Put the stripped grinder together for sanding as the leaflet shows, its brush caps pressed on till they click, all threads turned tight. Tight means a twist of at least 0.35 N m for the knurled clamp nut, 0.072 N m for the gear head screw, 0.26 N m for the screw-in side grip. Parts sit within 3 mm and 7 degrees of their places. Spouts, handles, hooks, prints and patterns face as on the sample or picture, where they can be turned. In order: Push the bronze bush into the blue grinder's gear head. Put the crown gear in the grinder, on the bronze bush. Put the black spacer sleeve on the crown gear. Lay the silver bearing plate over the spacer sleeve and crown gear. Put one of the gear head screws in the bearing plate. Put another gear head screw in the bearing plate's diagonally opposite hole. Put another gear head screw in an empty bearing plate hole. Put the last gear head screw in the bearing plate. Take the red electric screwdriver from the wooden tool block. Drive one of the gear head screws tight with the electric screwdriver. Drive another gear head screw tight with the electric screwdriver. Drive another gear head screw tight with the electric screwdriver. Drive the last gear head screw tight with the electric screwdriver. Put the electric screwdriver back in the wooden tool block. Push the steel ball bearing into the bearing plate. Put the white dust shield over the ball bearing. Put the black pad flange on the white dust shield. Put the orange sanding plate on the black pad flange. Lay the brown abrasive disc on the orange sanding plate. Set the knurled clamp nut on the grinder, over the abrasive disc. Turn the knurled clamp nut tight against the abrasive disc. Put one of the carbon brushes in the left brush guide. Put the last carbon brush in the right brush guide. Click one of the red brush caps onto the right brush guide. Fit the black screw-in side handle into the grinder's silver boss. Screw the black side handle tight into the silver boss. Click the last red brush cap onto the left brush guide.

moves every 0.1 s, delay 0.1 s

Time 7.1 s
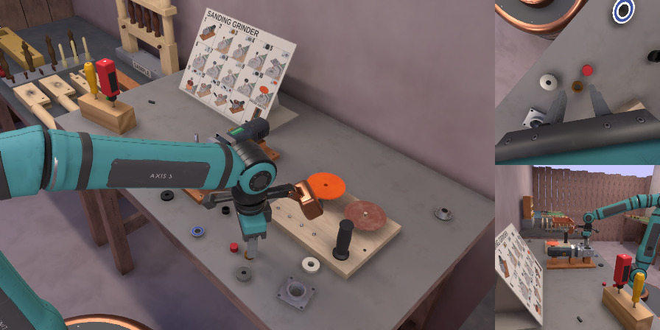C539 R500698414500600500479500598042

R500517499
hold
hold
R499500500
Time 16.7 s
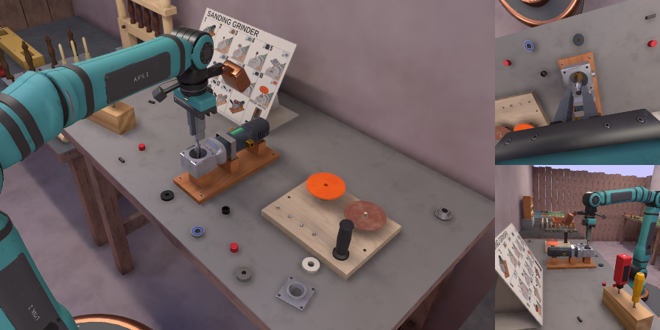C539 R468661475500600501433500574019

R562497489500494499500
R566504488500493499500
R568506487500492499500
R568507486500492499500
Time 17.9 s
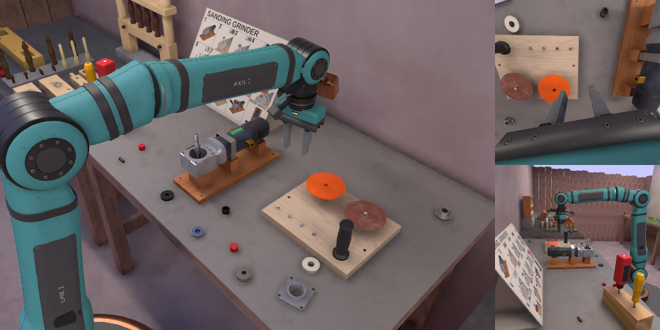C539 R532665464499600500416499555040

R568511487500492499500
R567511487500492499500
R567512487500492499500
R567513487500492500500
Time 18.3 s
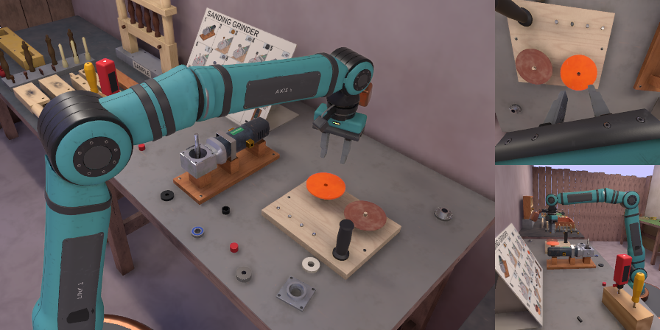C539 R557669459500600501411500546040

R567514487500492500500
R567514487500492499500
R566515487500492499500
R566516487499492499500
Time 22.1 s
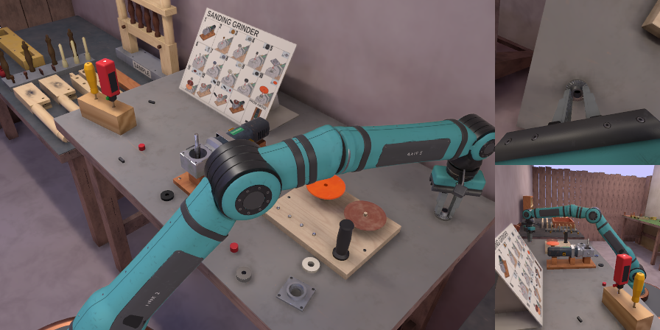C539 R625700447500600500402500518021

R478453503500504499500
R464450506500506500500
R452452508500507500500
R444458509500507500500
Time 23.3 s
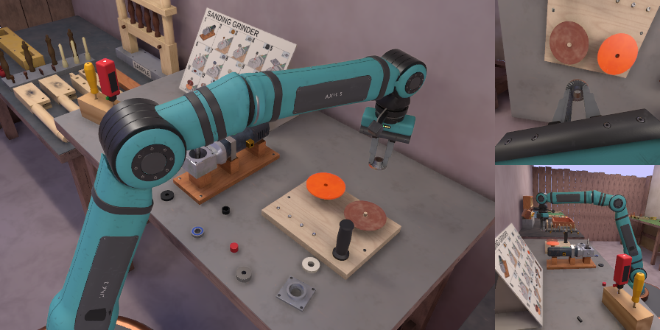C539 R576667456500600500408500540021

R432480511500507500500
R431481511500507500500
R431482511500508500500
R431483511501508500500
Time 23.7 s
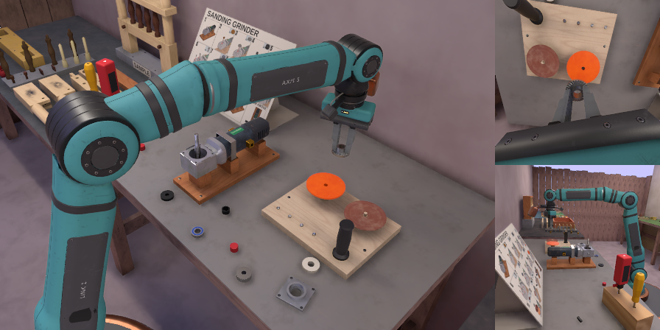C539 R550660460501600500413501549021

R431484512501508501500
R431485511501508501500
R431486511500508501500
R430487511500508500500
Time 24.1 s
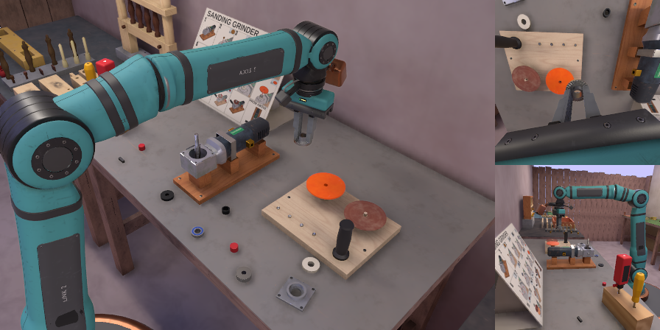C539 R527655465500600500418500557021

R430489512500507500500
R430490512500507500500
R430491512500507501500
R429493511500508501500
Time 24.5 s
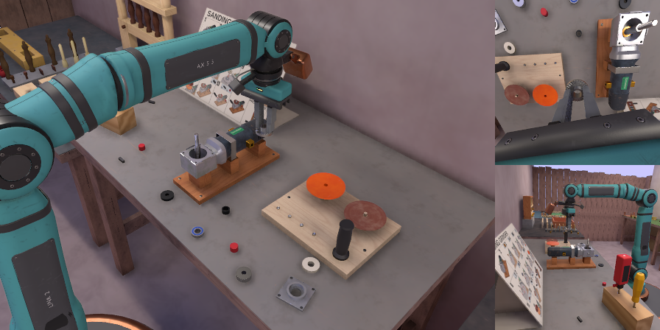C539 R507652468501600500422501563021

R429495511501508501500
R429498511501508500500
R430502512501508500500
R438509511500507500500
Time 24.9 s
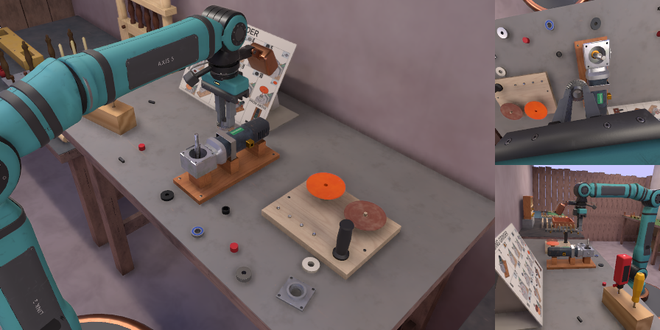C539 R481651473501600500429500570021

R451516508500506501500
R468517505500504501500
hold
hold
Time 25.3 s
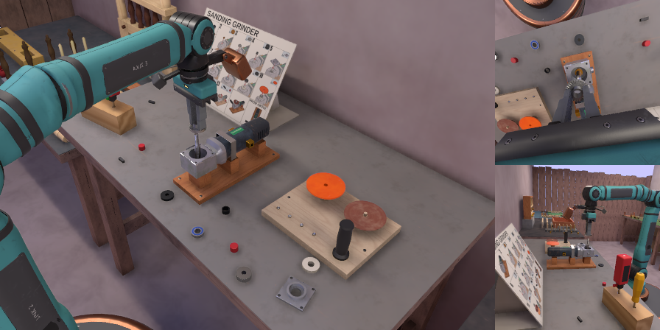C539 R468656475500600500433500574021

R498501500
hold
hold
R499511499
R499522499
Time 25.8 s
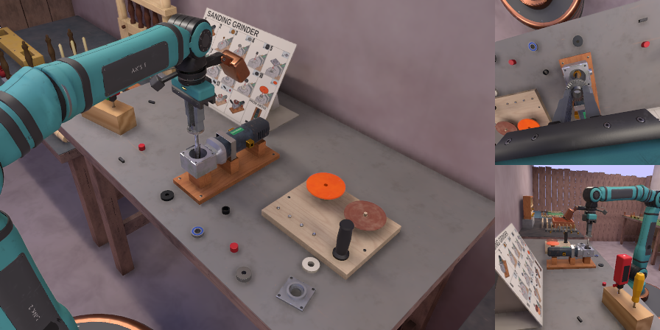C539 R467656475500600500433500574021

R499531499
R499531500
R499525500
R499518500
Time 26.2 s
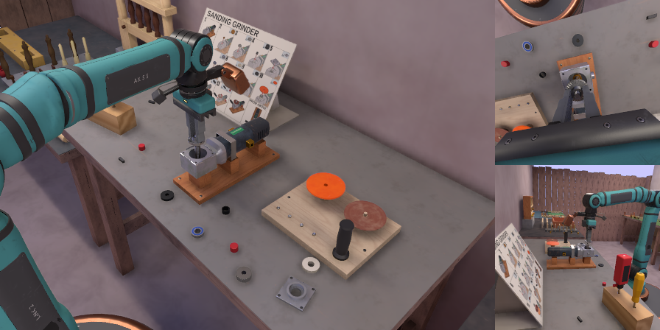C539 R467667476500600500433500574021

R500510499
hold
hold
hold
hold
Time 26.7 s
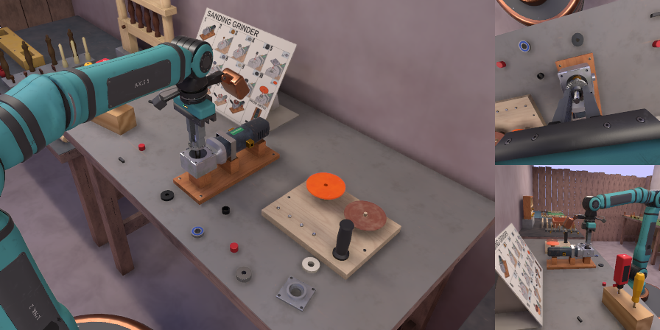C539 R467668476500600500433500574021

hold
R500503499
hold
R499502498
R499502499
R499503500
R500503501
hold
R501502500
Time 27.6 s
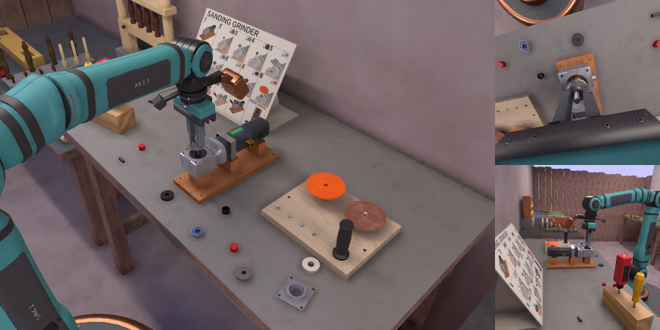C539 R467668475500600500433500574021

R500502500
R499500500
R499501500
R498502500
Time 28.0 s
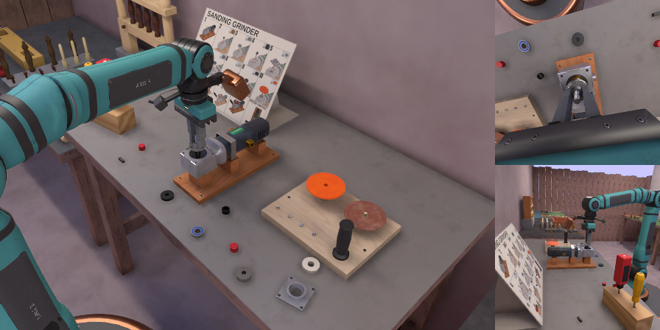C539 R467669476500600500433500574021

R499503499
R499503499500500500500
R499503499
R499503499
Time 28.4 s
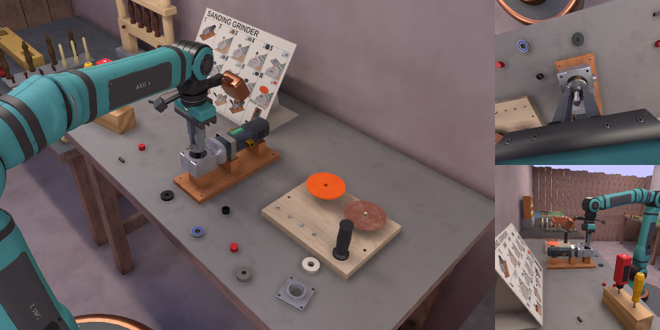C539 R467670476500600500433500574021

R499503499
R499503500
R499503500499500499500
R499503499
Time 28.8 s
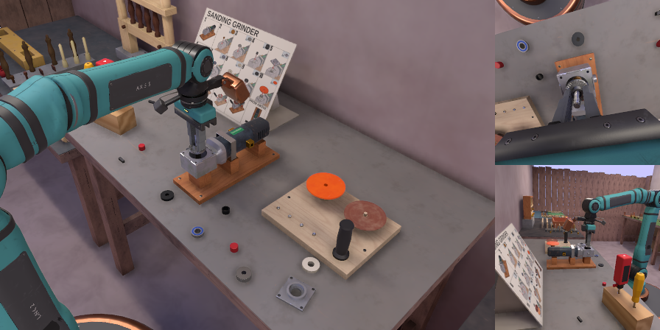C539 R467671476500600499433501574021

R499504499
R499504499
R500504499
R500503499
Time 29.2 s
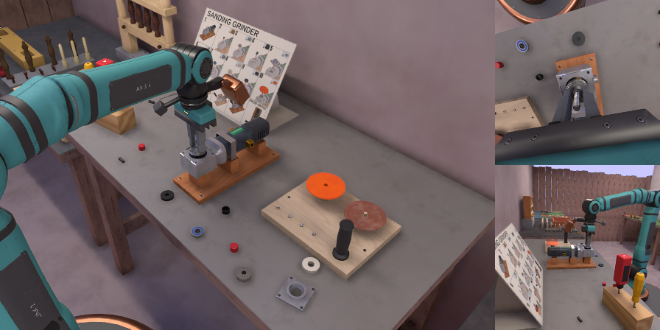C539 R467673476501600499433501574021

R500503499
R499503499500500499500
R499503499
R499503499
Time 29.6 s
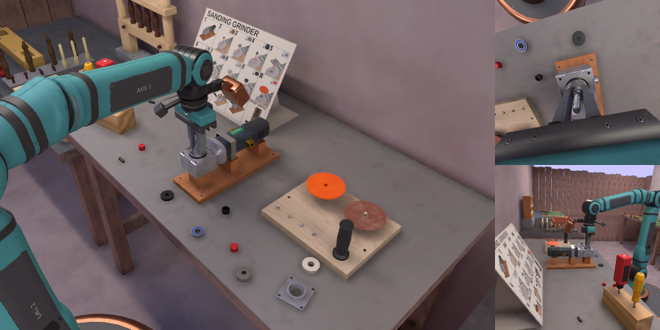C539 R467674475501600499433502574021

R500503499
R500504499
R500504499
R499504500
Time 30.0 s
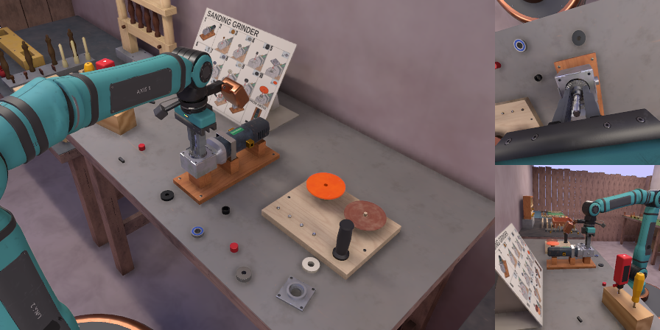C539 R467675476501600499433502574021

R499503500
R499503500
R499503499501500500500
R499503499
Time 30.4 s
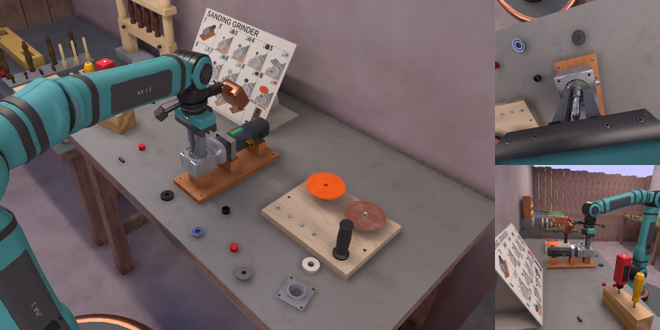C539 R467676476502600499433502574021

R500503499
R500504499
R500504499
R499504499
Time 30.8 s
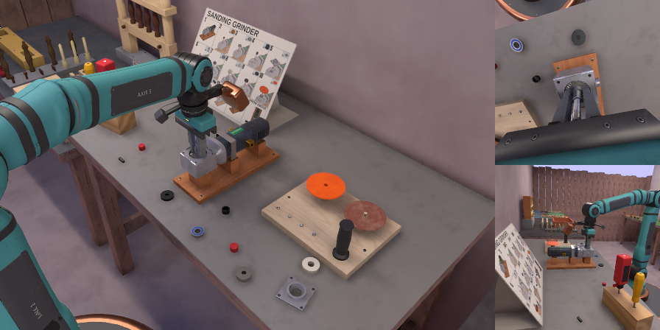C539 R468678476501600500433501574021

R499503499
R499503500
R499503500
R500504500
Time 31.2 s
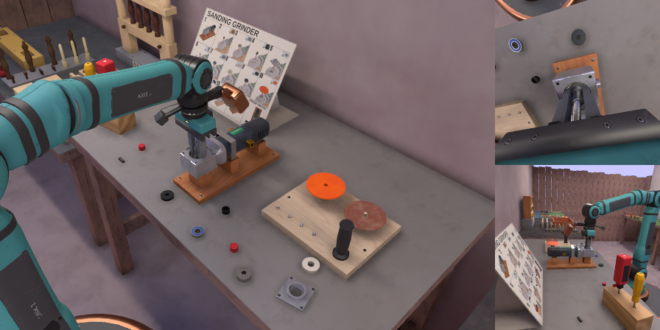C539 R467679476501600500433501574021

R500504499
R500503499
R499503499
R499503499
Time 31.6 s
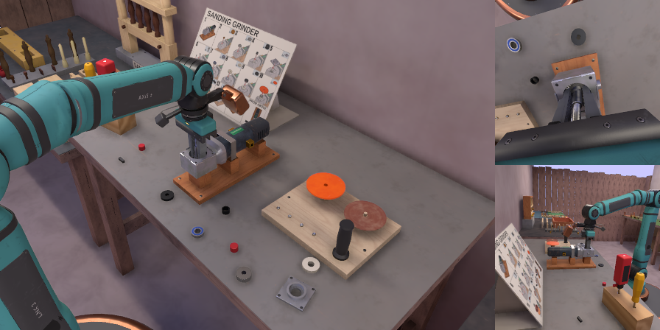C539 R468680476501600500433501574021

R499504499
R499505499
hold
R500504500
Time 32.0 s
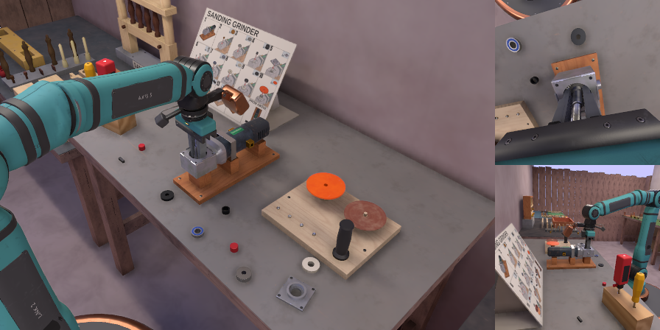C539 R467680476501600500433501574021

R500503500500500500500
hold
hold
R499500500
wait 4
R500504499
R500509499
R500514499
R500518499
hold
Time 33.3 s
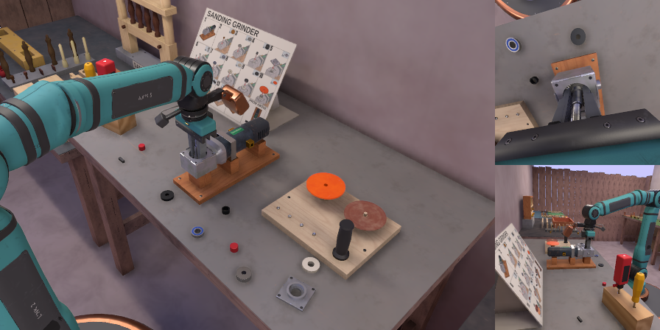C539 R467680476501600501433501574021

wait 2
R499513500
R499508500
R499503500
R499500500
R499499500
R499499500500500500510
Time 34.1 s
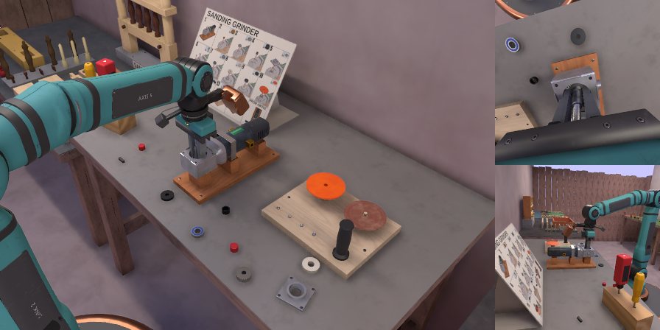C539 R467680476501600500433501574021

R499499500500500500505
hold
hold
hold
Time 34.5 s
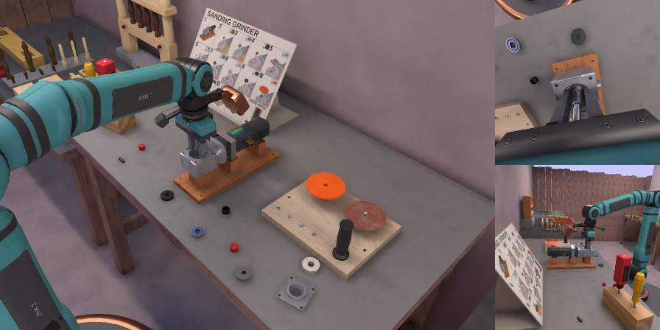C539 R467680476501600500433501574026

hold
R499486500
R499471500
R500451500
R501440499
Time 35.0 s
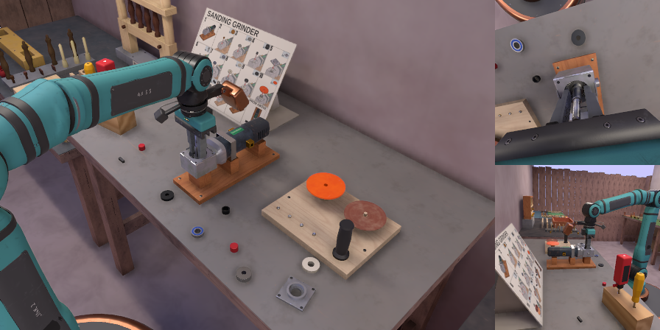C539 R467675476501600499433501574026

R504442493
R510454484500500500514
R519475471
R526496460
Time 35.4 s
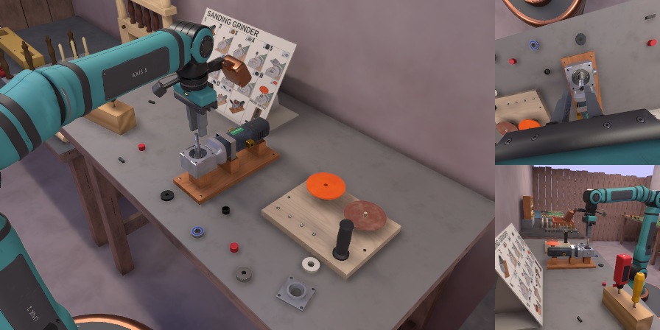C539 R471657472501600500433501574040

R530519455
R529535456500500501500
R526549462
R521556467
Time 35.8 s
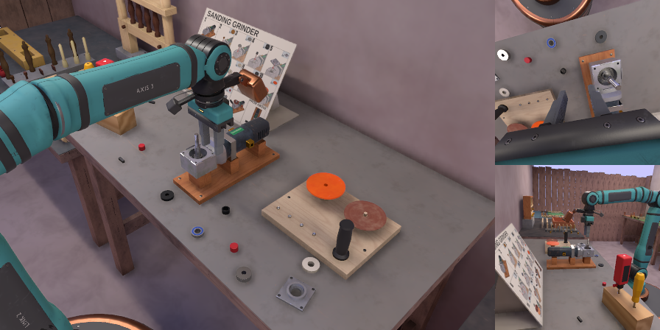C539 R479663459500600500433500574040

R516562475
R512563481
R507558488
R504547493
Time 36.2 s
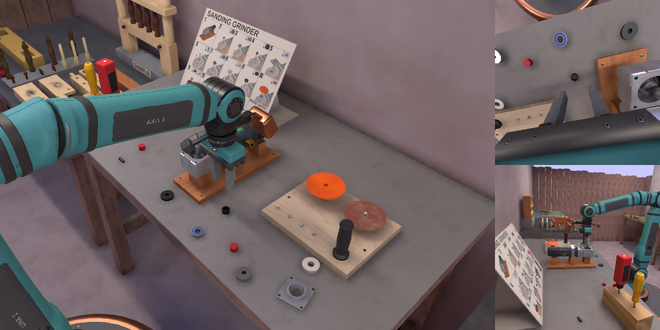C539 R485686450500600500433500574040

R501530497
hold
hold
hold
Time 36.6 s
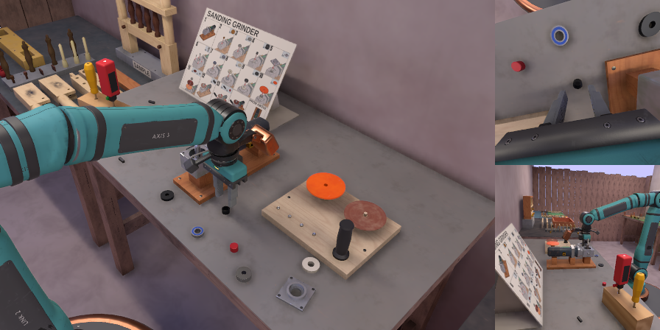C539 R486694450500600500433500574040

hold
R499510499
R499520499
R499527499
R499525500
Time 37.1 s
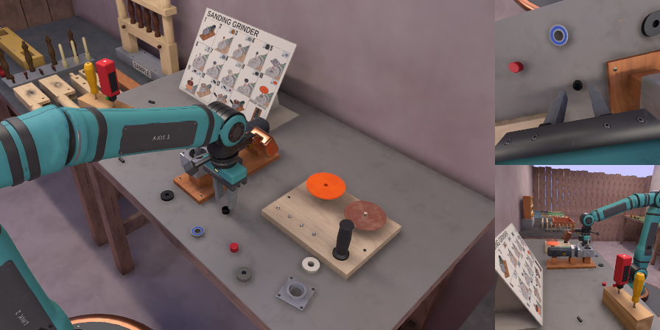C539 R486697449500600500433500574040

R499517500
R499508500
hold
hold
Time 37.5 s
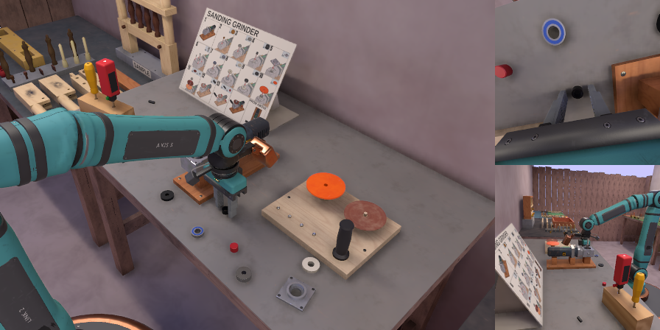C539 R486703450500600500433500574040

hold
R499500499500500500470
hold
hold
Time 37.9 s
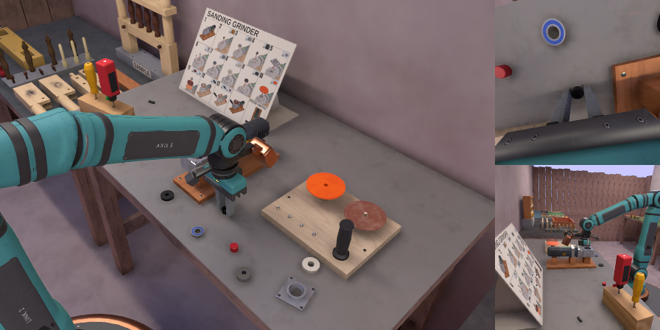C539 R486703450500600500433500574020

hold
R499494500
R499482500
R499466500
R499452501
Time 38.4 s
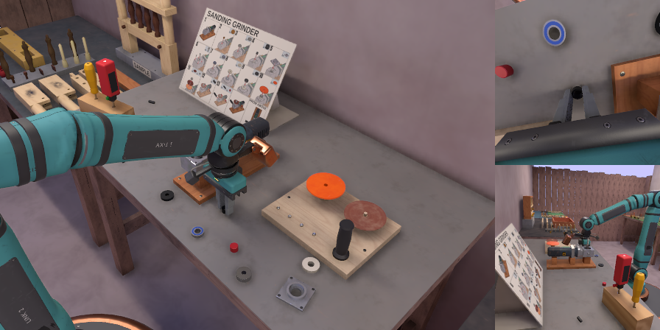C539 R485702450500600500433500574019

R497442503
R495438506
R491437511
R488439516
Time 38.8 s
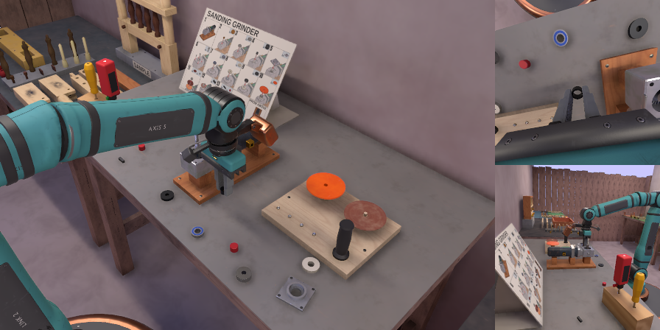C539 R485681451500600500433500574019

R483443522500500501500
R478449529
R473459537
R468470543
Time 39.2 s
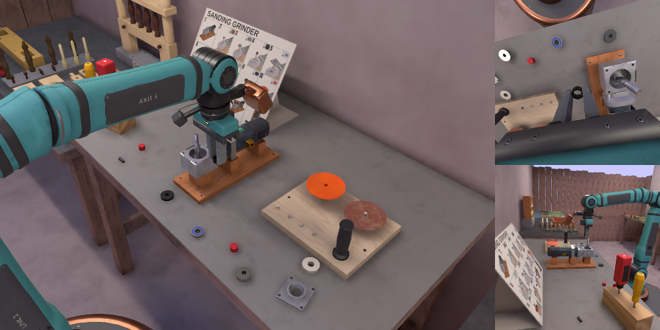C539 R479663459500600500433500574019

R468482543
R471493538
R479499528
hold
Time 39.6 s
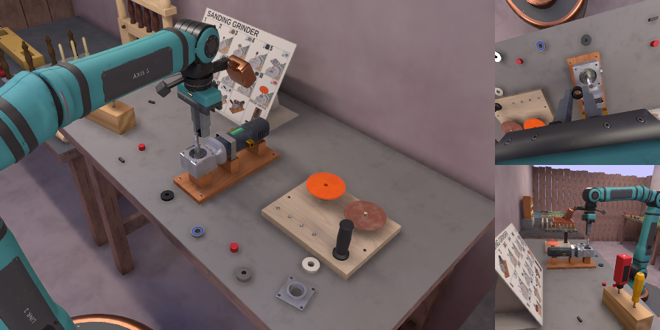C539 R470656471500600500433500574019

R495501506
hold
hold
hold
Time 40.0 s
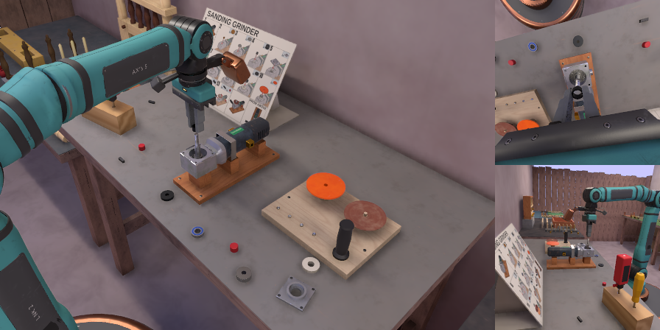C539 R467657475499600500433500574019

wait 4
R500500499
hold
hold
R499500499
hold
R499502499
R498511499
R498522499
R498530499
